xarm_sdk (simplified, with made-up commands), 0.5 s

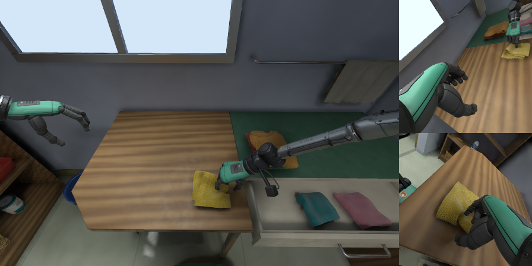R 392 -103 805, 1 4 -100, 4 100 4, 32, tips 15 14 124, 15 80 126, 6 44 75, -10 40 66, -21 39 59. L 444 376 1041, 1 -26 -97, -65 73 -20, 60, tips 15 -9 125, 21 -84 125, 4 -84 125, -13 -84 121, -28 -87 109. Base. Head 0 41. Camera 108 0 1377, 71 0 -70, 0 -100 0
right.set_servo_cartesian([392.3, -103.3, 804.9, 177.6, 0.2, 177.7])
right.set_gripper_position(286)
right.move_thumb(15.1, 14.4, 124.3)
right.move_index(14.9, 79.8, 125.8)
right.move_middle(6.1, 43.7, 74.7)
right.move_ring(-9.8, 40.2, 66.5)
right.move_little(-21.0, 39.0, 59.5)
left.set_servo_cartesian([444.5, 375.8, 1041.4, -168.3, -9.3, -140.5])
left.set_gripper_position(528)
left.move_thumb(15.1, -9.4, 124.6)
left.move_index(20.9, -83.8, 125.0)
left.move_middle(3.9, -84.3, 125.2)
left.move_ring(-12.8, -84.3, 121.3)
left.move_little(-27.9, -86.8, 109.4)
base.move(0.0, 0.0, 0.0)
head.move(-0.1, 41.2)

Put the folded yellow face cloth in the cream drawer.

right.set_servo_cartesian([384.4, -146.6, 802.7, 178.0, 0.0, 177.8])
right.set_gripper_position(273)
right.move_thumb(15.2, 14.4, 124.3)
right.move_index(15.9, 75.8, 124.8)
right.move_middle(6.1, 43.7, 74.2)
right.move_ring(-10.7, 40.3, 65.8)
right.move_little(-20.6, 39.0, 59.5)
left.set_servo_cartesian([445.0, 375.5, 1041.6, -168.4, -9.3, -140.5])
left.set_gripper_position(531)
left.move_thumb(15.0, -10.0, 124.6)
left.move_index(20.9, -83.6, 125.0)
left.move_middle(3.9, -83.9, 125.2)
left.move_ring(-12.7, -84.1, 121.3)
left.move_little(-27.6, -86.3, 109.4)
base.move(0.0, 0.1, 0.0)
head.move(-0.1, 41.3)
